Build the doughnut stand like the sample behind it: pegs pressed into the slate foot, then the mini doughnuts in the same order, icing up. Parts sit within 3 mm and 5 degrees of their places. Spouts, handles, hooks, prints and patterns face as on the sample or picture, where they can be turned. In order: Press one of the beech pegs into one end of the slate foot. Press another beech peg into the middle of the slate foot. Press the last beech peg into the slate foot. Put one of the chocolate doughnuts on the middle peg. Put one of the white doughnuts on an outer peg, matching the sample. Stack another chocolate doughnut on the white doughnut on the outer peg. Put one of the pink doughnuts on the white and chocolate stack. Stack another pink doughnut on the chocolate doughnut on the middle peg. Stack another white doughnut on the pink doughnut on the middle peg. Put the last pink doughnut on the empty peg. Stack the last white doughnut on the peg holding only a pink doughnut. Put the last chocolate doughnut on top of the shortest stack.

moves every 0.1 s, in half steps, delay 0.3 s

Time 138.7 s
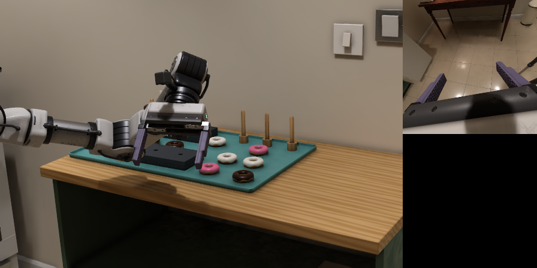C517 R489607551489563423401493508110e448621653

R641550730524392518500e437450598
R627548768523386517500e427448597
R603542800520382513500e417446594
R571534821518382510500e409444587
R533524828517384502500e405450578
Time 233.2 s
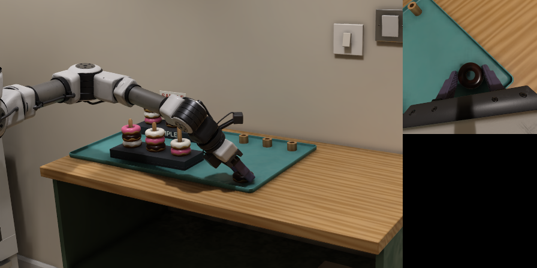C517 R523649652556578528544500410053e419592690

R439438558500484500496
R423450574500482500508
R417458578500480500500
R416462579499478502508
R416464579499478502500
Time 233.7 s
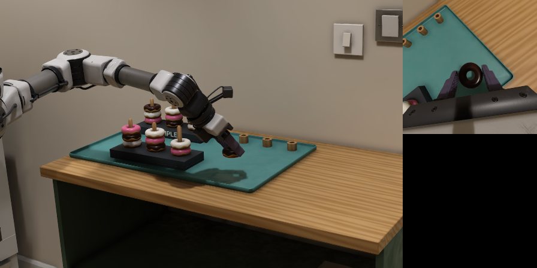C517 R513634661554578532551500414050e407582696

R418464578500478500500
R420466575500480500500
R431472563502482501500
R445482550502486501500
R467496532500488500500
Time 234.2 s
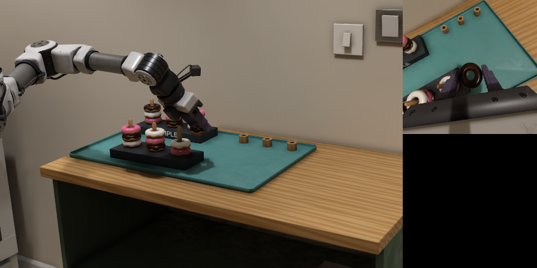C517 R490623682547578542567500426050e384578702

R480508521500488500500
hold
R498506504500498500508
hold
R500500500
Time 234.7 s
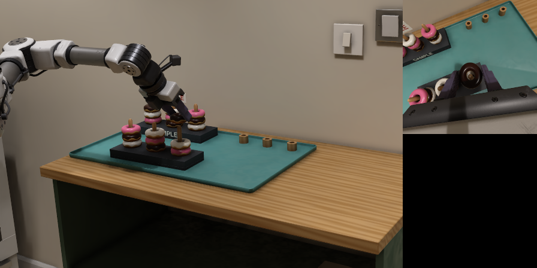C517 R482622690542578547574500433049e376577702

hold
hold
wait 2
R503514499499500502500
R504528497501500503500
R504546497e511510501
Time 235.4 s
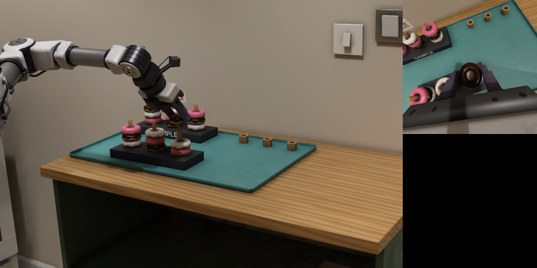C517 R482622690542578547574500433048e376577702

R501552498
R500546500
R500534500
R500520500
R500510500500500500520
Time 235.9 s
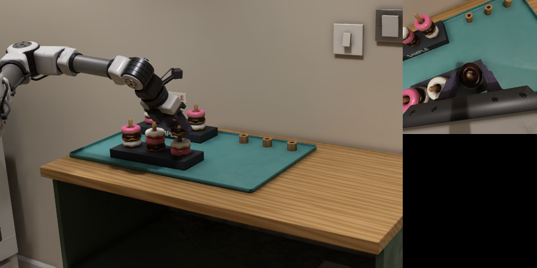C517 R482632690541578547574501433048e378580703

R500502500
hold
hold
hold
hold
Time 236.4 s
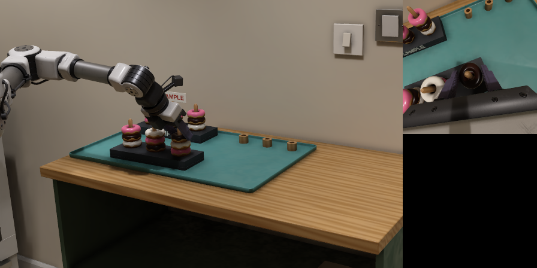C517 R482635690541578547574501433064e378582703

hold
hold
R499500502500500500497
R496500503500500500496
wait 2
R500500500500500500497
hold
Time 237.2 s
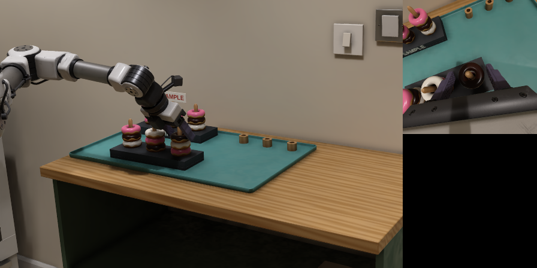C517 R482635690541578547574501433064e378582703

R500500500500500500497
hold
hold
R500500500500500500510
hold
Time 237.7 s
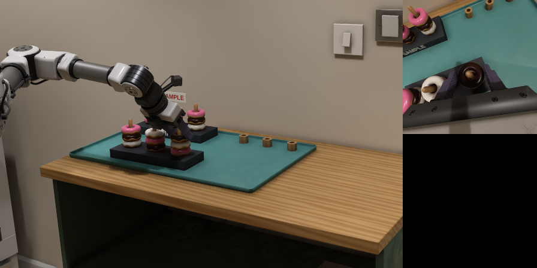C517 R482635690541578547574501433058e378582703

hold
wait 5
R494492494
R486482488500498500500
R473470478501494498500
R461468472504490497500
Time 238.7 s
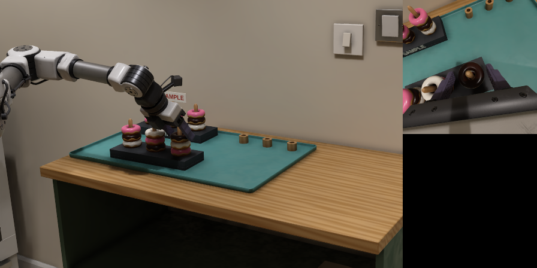C517 R481635690541578547574501433068e377582703

R444476469507484495500
R436486472510478494500
R439496478511476492500
R450502484508478493500
R462506491507484495500
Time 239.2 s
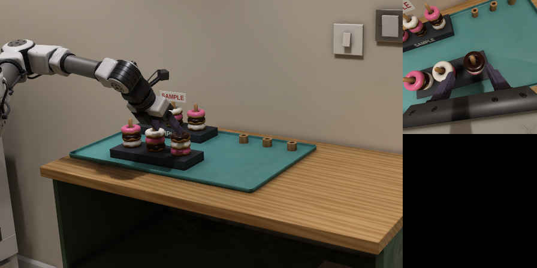C517 R469628682538574556582501443068e374577702

R474504493504490497500
R488502498503494499500
hold
R500500500
hold
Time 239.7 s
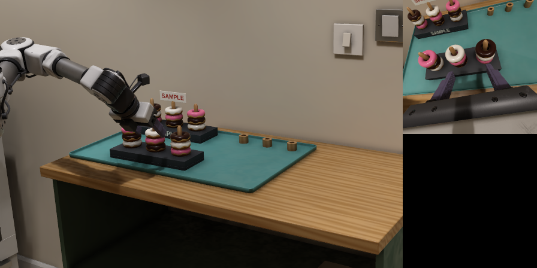C517 R462629680534570563588500452068e374576702

hold
hold
hold
hold
hold
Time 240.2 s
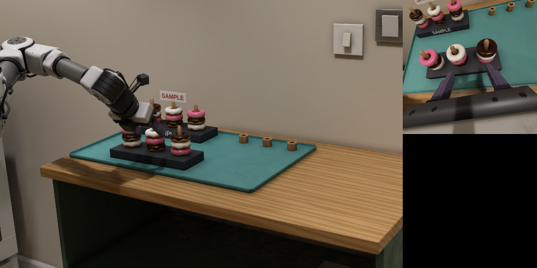C517 R462629680533570563588501453068e375576702

hold
hold
hold
hold
hold
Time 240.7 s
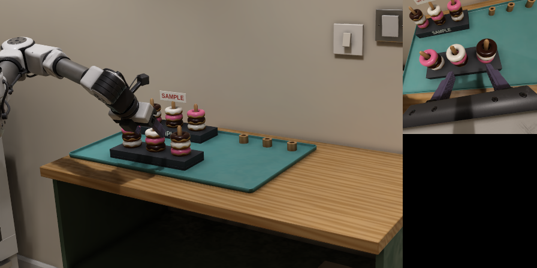C517 R462629680533570563588501452068e375576702

done
